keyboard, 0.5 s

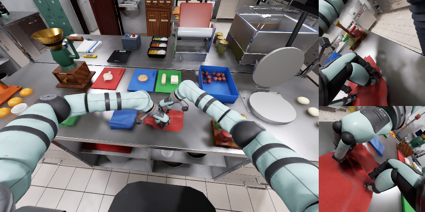R 25 551 419, -1 100 0, -99 -1 13, 1, tips 12 27 104, 18 41 105, 4 42 105. L 14 551 327, 1 100 0, -99 1 13, 1, tips 12 -27 105, 19 -40 105, 3 -41 105. Base. Head 6 46. Camera 1424, -1 76 64, 100 1 0

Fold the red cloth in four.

R> d1 r10 x1 thumb 1 6 -3 index -1 -3 -1 middle 0 -3 -2 L> r8 x1 thumb 1 -7 -3 index 0 4 -2 middle 1 2 -1
